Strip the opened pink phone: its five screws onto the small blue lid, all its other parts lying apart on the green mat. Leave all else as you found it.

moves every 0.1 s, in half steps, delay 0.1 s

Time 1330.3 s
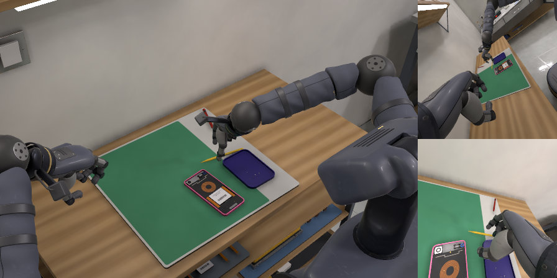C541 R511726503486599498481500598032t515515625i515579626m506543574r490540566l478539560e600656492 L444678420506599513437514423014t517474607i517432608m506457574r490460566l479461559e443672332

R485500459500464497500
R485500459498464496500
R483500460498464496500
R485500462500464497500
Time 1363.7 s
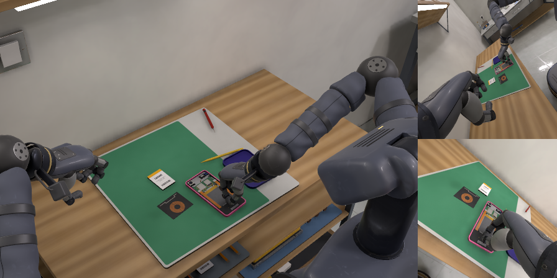C541 R520738468498600494430503571000t515543624i517554625m506544572r490540564l479539557e602657493 L444678420506599513437514423014t517474607i517432608m506457574r490460566l479461559e443672332

R500492500t500502499m500500497l500501498
R500484500t500505498i500495498m500500497r500501497l500500498
R502474501i501495498m500500497l500500498
R507466504499500504500m500500497r500501498l500501498
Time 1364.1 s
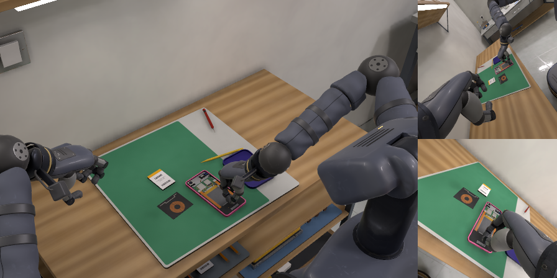C541 R520736468498600494430503571000t515542624i516553625m506544568r490540561l479540555e602656492 L444678420506599513437514423014t517474607i517432608m506457574r490460566l479461559e443672332

R509468505t500498501i500502501m500499500r500500501l500500501
R507482504500500503500t500501501i500498501m500499508r500499507l500499506
Rm500500508
Ri500498499
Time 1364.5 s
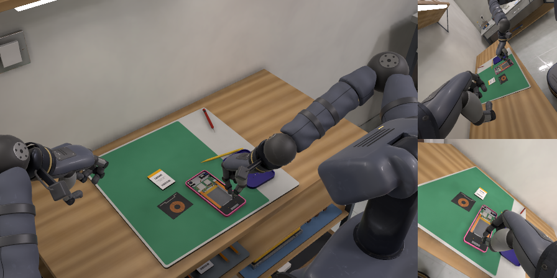C541 R521730468496600494430501571000t515541624i516555626m506543569r491540562l479540556e607654492 L444678420506599513437514423014t517474607i517432608m506457574r490460566l479461559e443672332

Rt501508498i501492498m500501500r499501500l501500500
Rt501509497m500500498r500500498l500500498
Rt500499500i500504501r500500498
Rt500480503i498522503r500500499l500500499
